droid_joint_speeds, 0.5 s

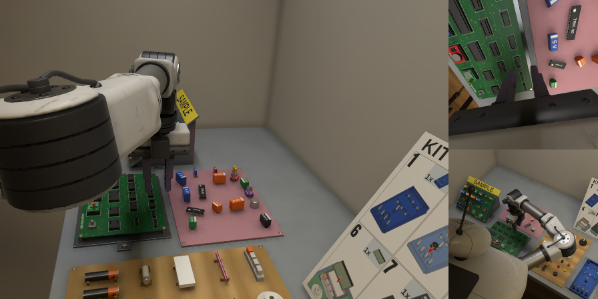R joints 49 102 -89 116 -79 86 -14, 673 75 917, 0 1 -100, 99 -17 0, 27. Torso joints 606. Camera 496 -552 1293, 41 81 -41, 91 -42 7

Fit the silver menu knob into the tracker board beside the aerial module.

[-0.37, -0.08, -0.12, -1.08, -0.05, 0.08, -0.71, 0.75, 0.000]
